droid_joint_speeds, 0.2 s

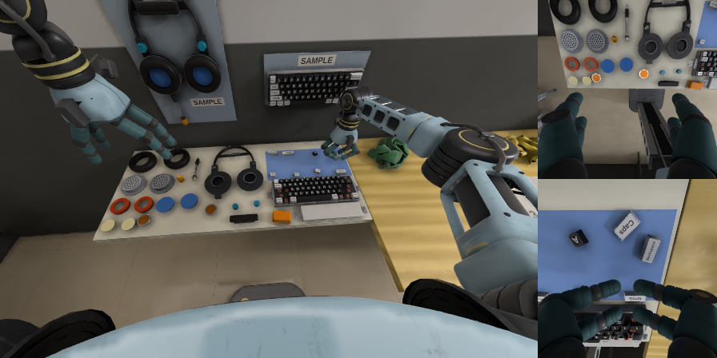R joints 80 35 -91 53 -89 89 -72, 563 -300 37, -18 1 -98, 0 -100 -1, 12, tips 19 -14 109, 19 14 109, -19 14 109, -19 -14 109. L joints 122 61 -95 114 -66 104 -35, 396 240 302, 0 0 -100, 0 -100 0, 112, tips 19 66 131, 19 -66 131, -19 -66 131, -19 66 131. Torso joints 717. Camera 127 -5 557, 57 -4 -82, -8 -100 0

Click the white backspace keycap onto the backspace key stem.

[-0.10, 0.04, 0.06, -0.19, -0.01, -0.31, 0.17, 0.89, 0.000, 0.000, 0.000, 0.000, 0.000, 0.000, 0.000, 0.000, 0.000, 0.000, 0.000, 0.000, 0.00, 0.00, 0.00, 0.00, 0.00, 0.00, 0.00, 0.00, 0.000, 0.000, 0.000, 0.000, 0.000, 0.000, 0.000, 0.000, 0.000, 0.000, 0.000, 0.000, 0.000]
